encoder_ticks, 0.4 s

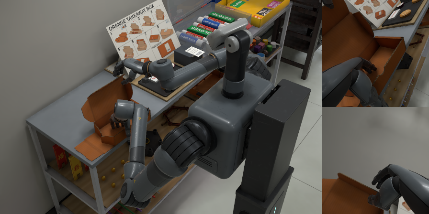R joints 48 61 -64 123 -4 -60 101, 613 -67 1031, 55 26 -79, 83 -6 56, 30, tips 17 24 124, 26 70 125, 6 69 124, -14 67 122. L joints 23 21 -42 107 18 -78 27, 534 19 824, -8 3 -100, -89 45 9, 92, tips 17 7 123, 28 -100 125, 6 -104 124, -17 -100 121. Torso joints 637. Base. Camera -379 865 2002, 49 -59 -65, -78 -62 -2
2597,2742,1320,3451,1998,1368,3193,30,17,24,124,26,70,125,6,69,124,-14,67,122,2310,2285,1573,3266,2255,1156,2355,92,17,7,123,28,-100,125,6,-104,124,-17,-100,121,637,0,0,2048

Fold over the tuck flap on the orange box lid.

2632,2742,1312,3600,2239,1166,3143,84,17,-7,124,29,99,125,6,99,125,-17,99,121,2264,2294,1553,3314,2245,1124,2371,77,17,7,123,29,-100,125,6,-91,126,-17,-99,121,639,0,0,2048
